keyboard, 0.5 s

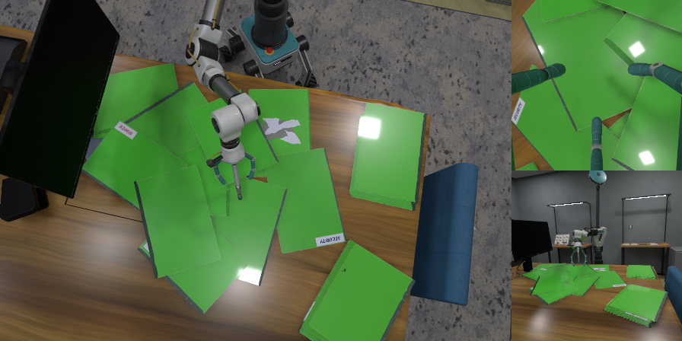R -53 1284 275, 9 88 -46, -16 47 87, 93, tips 0 -53 200, 46 26 199, -46 27 199. Base. Camera 1418, 1 97 25, 100 -1 0

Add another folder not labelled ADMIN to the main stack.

> x1 B -91 -84 7.4
